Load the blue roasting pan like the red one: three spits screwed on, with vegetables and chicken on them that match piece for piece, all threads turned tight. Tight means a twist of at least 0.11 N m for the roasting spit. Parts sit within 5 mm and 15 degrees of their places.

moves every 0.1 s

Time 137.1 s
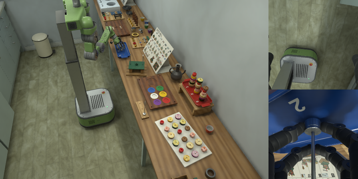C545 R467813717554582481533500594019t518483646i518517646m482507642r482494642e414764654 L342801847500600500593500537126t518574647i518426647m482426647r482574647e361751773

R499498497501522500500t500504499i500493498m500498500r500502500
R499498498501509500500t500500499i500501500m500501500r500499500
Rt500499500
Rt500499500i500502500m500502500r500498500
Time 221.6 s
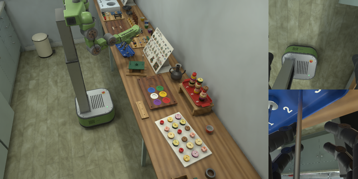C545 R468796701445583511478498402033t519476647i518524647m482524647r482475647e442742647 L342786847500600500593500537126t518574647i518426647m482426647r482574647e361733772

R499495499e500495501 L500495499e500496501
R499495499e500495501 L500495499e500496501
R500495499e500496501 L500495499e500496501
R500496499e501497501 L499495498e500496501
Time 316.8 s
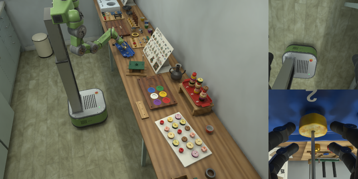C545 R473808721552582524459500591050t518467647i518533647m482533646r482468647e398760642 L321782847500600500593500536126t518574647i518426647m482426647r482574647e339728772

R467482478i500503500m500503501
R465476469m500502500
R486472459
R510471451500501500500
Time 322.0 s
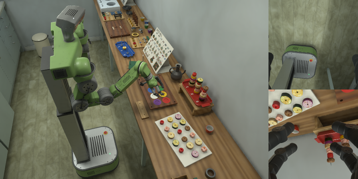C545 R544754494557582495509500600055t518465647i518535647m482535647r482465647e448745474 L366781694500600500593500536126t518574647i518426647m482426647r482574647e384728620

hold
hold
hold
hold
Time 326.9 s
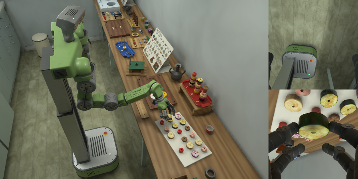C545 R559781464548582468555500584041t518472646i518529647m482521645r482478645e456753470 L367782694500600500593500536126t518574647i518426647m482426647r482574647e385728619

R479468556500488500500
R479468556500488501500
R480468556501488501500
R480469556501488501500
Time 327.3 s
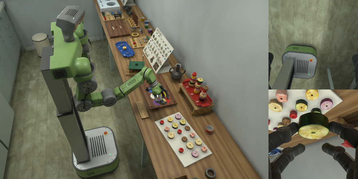C545 R551769485553582476541500591041t518472646i518529647m482521645r482478645e453748475 L367782694500600500593500536126t518574647i518426647m482426647r482574647e385728619

R480470554501488501500
R481472550500489500500
R485478539500492500500
R490484526501494500500
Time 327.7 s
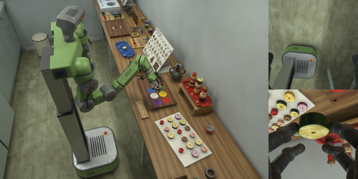C545 R543756510556581485525501597041t518472646i518529647m482521645r482478645e452743482 L367782694500600500593500536126t518574647i518426647m482426647r482574647e385728619

R495492512
R498497502
R499499499
hold
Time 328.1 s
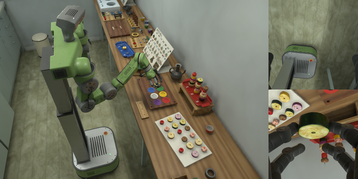C545 R542754513556582487522500598041t518472646i518529647m482521645r482478645e452741483 L367782693500600500593500536126t518574647i518426647m482426647r482574647e385728619

hold
B500503500
B500508500
B500514500
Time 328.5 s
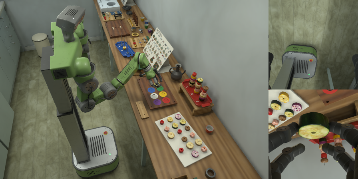C545 R542754514556582488522499598041t518472646i518529647m482521645r482478645e452741484 L366781694500600500593500536126t518574647i518426647m482426647r482574647e384728620

B500519500
B500524500
B500529500
B500534500
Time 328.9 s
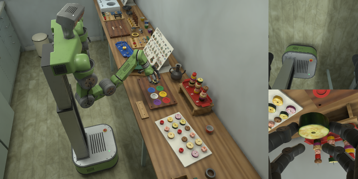C545 R539754524556582488522500598041t518472646i518529647m482521645r482478645e450741494 L364782704500600500593500536126t518574647i518426647m482426647r482574647e382728630

B500539500
B500543500
B500546500
B499549501
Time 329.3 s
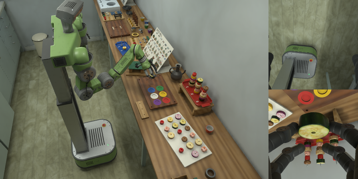C545 R534754542556582488522500598041t518472646i518529647m482521645r482478645e445741512 L359782722500600500593500536126t518574647i518426647m482426647r482574647e377728648

B499552501
B500555500
B500557500
B500559500
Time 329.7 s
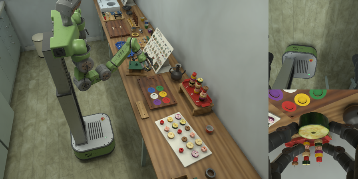C545 R528754565556582488522500598041t518472646i518529647m482521645r482478645e438741534 L352781745500600500593500536126t518574647i518426647m482426647r482574647e370728670

B500559500
B500559500
B500559501
B500558500
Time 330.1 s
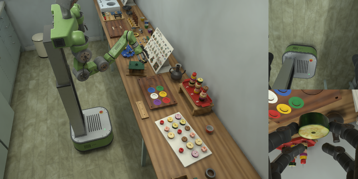C545 R521754590556582488522500598041t518472646i518529647m482521645r482478645e431741559 L345782770500600500593500536126t518574647i518426647m482426647r482574647e363728695

B499557500
B499556500
B500553501
B500550500
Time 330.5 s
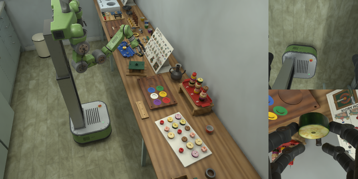C545 R514753614556582488522500598041t518472646i518529647m482521645r482478645e425741583 L338782793500600500593500536126t518574647i518426647m482426647r482574647e357728718

B500547500
B500543500
B500539500
B500535500
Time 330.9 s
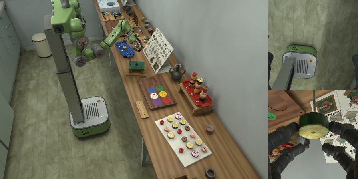C545 R510754631556582488522500598041t518472646i518529647m482521645r482478645e420742601 L334782810500600500593500536126t518574647i518426647m482426647r482574647e352728737

B500530500
B500525501
B500520500
B500514500
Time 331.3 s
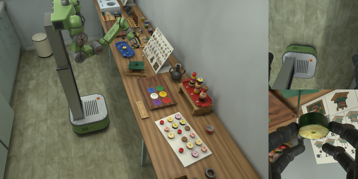C545 R506754644556582488522500598041t518472646i518529647m482521645r482478645e417742612 L330782823500600500593500536126t518574647i518426647m482426647r482574647e348728748

B500509500
hold
hold
hold
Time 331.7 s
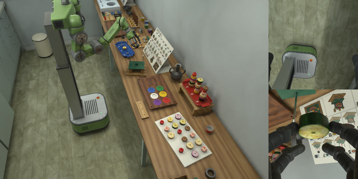C545 R506754645556582488522500598041t518472646i518529647m482521645r482478645e416742614 L329782825500600500593500536126t518574647i518426647m482426647r482574647e348728750

R495502509500496500500e499505504 Le500499502
R489505523500491500500
R484509537500485500500
R480512546500481500500
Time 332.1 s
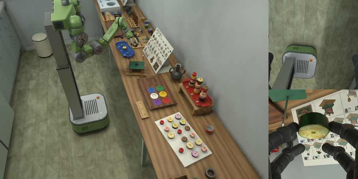C545 R502756655557582495509500600041t518472646i518529647m482521645r482478645e415744616 L329782825500600500593500536126t518574647i518426647m482426647r482574647e348728750

R477513550500479500500
R476513551501478500500
R477514551501478501500
R477514552501479501500
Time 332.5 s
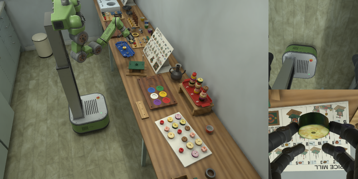C545 R493762678556582513477500597041t518472646i518529647m482521645r482478645e411747620 L329782825500600500593500536126t518574647i518426647m482426647r482574647e348728750

R478514551501483500500
R479514547501487500500
R483510536501493500500
R488506523501497500500
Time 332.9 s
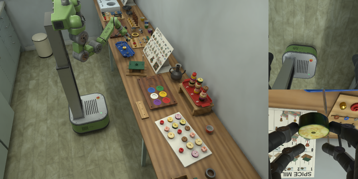C545 R484768699552582523459500591041t518472646i518529647m482521645r482478645e411748626 L329782825500600500593500536126t518574647i518426647m482426647r482574647e348728750

R494503510
hold
hold
hold
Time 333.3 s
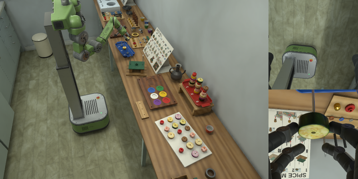C545 R483769702552582524458499591041t518472646i518529647m482521645r482478645e411748628 L329782825500600500593500536126t518574647i518426647m482426647r482574647e348728750

R499505499e499497498
R499511499e498500497
R499514498e498505498 Le500499501
R499516498
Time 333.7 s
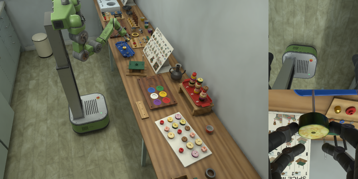C545 R483773702552582524458499591041t518472646i518529647m482521645r482478645e410748626 L329782825500600500593500536126t518574647i518426647m482426647r482574647e348727750

R500523498
R500534498
R499543498
R499548498
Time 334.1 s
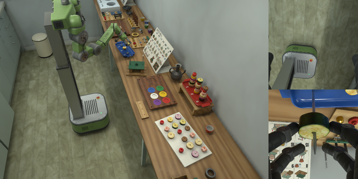C545 R483787702552582524458499591041t518473646i518529647m482521645r482478645e409754624 L329782825500600500593500536126t518574647i518426647m482426647r482574647e348727750

R499549498
R499546498
R499535498
R499523499t500503499i500493498
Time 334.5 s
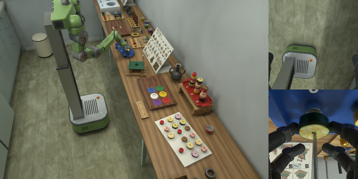C545 R483806702552582524458499591041t518473646i518529647m482521645r482478645e407760623 L329782825500600500593500536126t518574647i518426647m482426647r482574647e348727750

R499511498t500501500i500498500
R499503498500500500500t500499500i500501500m500501500r500499500
Rt500499500i500501500m500502500r500498500
Rt500498500i500501500m500503500r500497500
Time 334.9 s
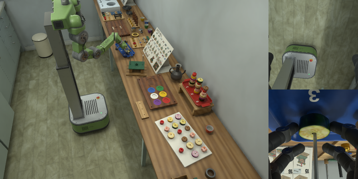C545 R483809702552582524459499591044t518471646i518531647m482522645r482478645e407761622 L329782825500600500593500536126t518574647i518426647m482426647r482574647e348727750

Rt500497500i500502500m500503500r500497500
Rt500494500i500505500m500508501r500492501
Ri500505500m500509501r500491501
Ri500503500m500508501r500492501
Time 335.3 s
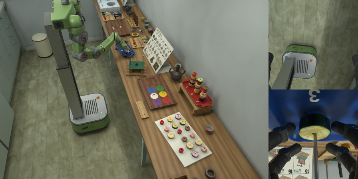C545 R483809702552582524459499591053t518466646i518535647m482529646r482471646e407761622 L329782825500600500593500536126t518574647i518426647m482426647r482574647e348727750

Ri500500499m500505501r500495501
Ri500499500
hold
Rm500501500r500499500
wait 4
R499498500
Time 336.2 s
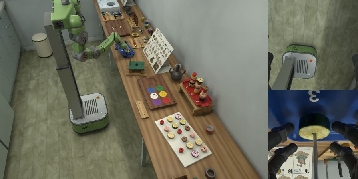C545 R483809702552582524458499591054t518465646i518535647m482535646r482465646e407761623 L329782825500600500593500536126t518574647i518426647m482426647r482574647e348727750

hold
R499499499
hold
hold
R489494494
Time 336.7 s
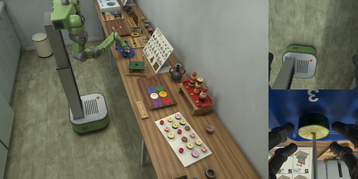C545 R482809702552582524459499591054t518465646i518535647m482535646r482465646e407761623 L329782825500600500593500536126t518574647i518426647m482426647r482574647e348727750

R478488488t500497500i500502500m500503500r500497500
R468479479500501500500
R466471470500503500500i500502500
R486464463500505500500
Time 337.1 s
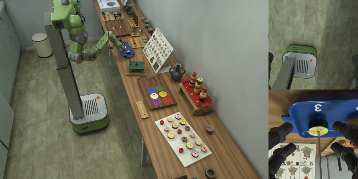C545 R470799692553582523461499592059t518463646i518537647m482537646r482463646e399761613 L329782825500600500593500536126t518574647i518426647m482426647r482574647e348727750

R511459458500508500500
R525457456499510500500
R528457455499511500500
R527457455499510500500
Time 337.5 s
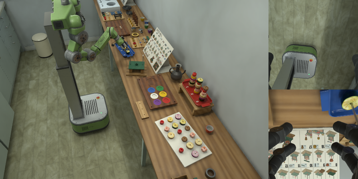C545 R480781673555582516474499597059t518462646i518537647m482537646r482463646e398756607 L329782825500600500593500536126t518574647i518426647m482426647r482574647e348727750

R527457455500510500500
R528458453500511500500
R528460452499512500500
R529463450499512500500
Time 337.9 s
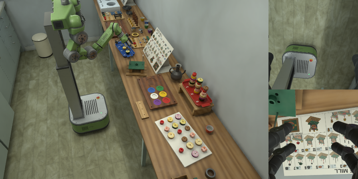C545 R490765656557582508487499599059t518462646i518537647m482537646r482463646e402750607 L329782825500600500593500536126t518574647i518426647m482426647r482574647e348727750

R530468449499511500500
R531476449500511500500
R529483451500511499500
R522490460499509499500
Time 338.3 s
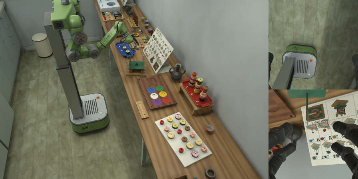C545 R504754632557582498505499600059t518462646i518537647m482537646r482463646e410746606 L329782825500600500593500536126t518574647i518426647m482426647r482574647e348727750

R515496472499507500500
R507499486
hold
hold
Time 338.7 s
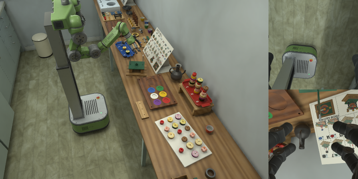C545 R507754627557582495509500600059t518462646i518537647m482537646r482463646e412745605 L329782825500600500593500536126t518574647i518426647m482426647r482574647e348727750

hold
hold
B500496500
B500488500
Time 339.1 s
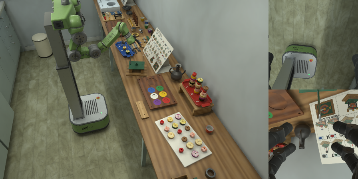C545 R507754627557582495509500600059t518462646i518537647m482537646r482463646e412745605 L329782825500600500593500536126t518574647i518426647m482426647r482574647e348727750

B500479501
B500470501
B500462501
B500455500
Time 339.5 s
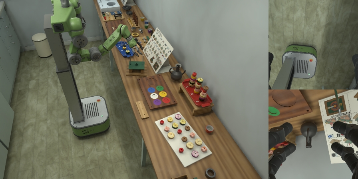C545 R511754613557582495509500600059t518462646i518537647m482537646r482463646e415745593 L333782810500600500593500536126t518574647i518426647m482426647r482574647e351727737

B501448501
B501443501
B500438501
B500435501
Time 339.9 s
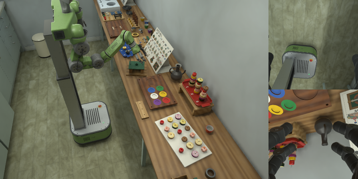C545 R518754589557582495509500600059t518462646i518537647m482537646r482463646e422745570 L340782786500600500593500536126t518574647i518426647m482426647r482574647e357727714

B501432502
B501430501
B500429501
B500430501
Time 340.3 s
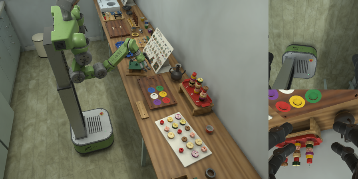C545 R527754560557582495509500600059t518462646i518537647m482537646r482463646e431745541 L347781756500600500593500537126t518574647i518426647m482426647r482574647e365727685

B500433502
B501435501
R499499500 B501440501
B500444501
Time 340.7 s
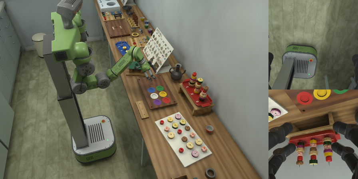C545 R534754537557582496508500600059t518462646i518537647m482537646r482463646e439745514 L354781732500600500593500537126t518574647i518426647m482426647r482574647e373727658

B500450501
B500456501
B500464501
B500472501
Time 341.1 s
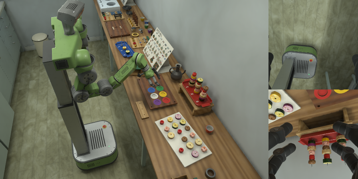C545 R540754516557582496508499600059t518462646i518537647m482537646r482463646e445745496 L359781712500600501593500537126t518574647i518426647m482426647r482574647e378727640

B500481500
B500490500
hold
hold
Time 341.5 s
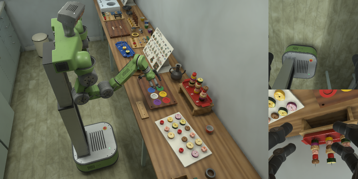C545 R541754513557582496508500600059t518462646i518537647m482537646r482463646e446745490 L360781708500600500593500537126t518574647i518426647m482426647r482574647e380727634

hold
hold
hold
hold
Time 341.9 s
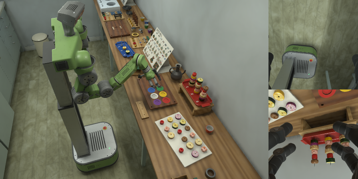C545 R540754514557582496508500600059t518462646i518537647m482537646r482463646e446745491 L360782709500600500593500537126t518574647i518426647m482426647r482574647e379727634

hold
hold
hold
R503507488500504500500
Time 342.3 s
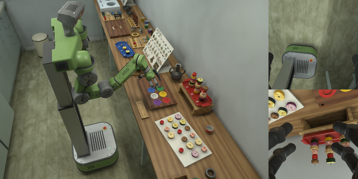C545 R541754513557582495508500600059t518462646i518537647m482537646r482463646e446745490 L360782709500600500593500537126t518574647i518426647m482426647r482574647e379727634

R508516473500508500500
R513525459500513500500
R517532449500516500500
R518535444500518499500
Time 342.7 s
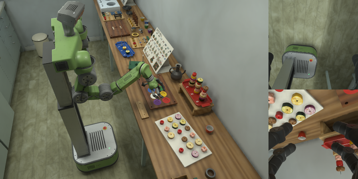C545 R547766495554582484528500596059t518462646i518537647m482537646r482463646e446749487 L360782709500600500593500537126t518574647i518426647m482426647r482574647e380727634

R518535444500518499500
R518535445500518499500
R518536444499519499500
R518536444499519499500
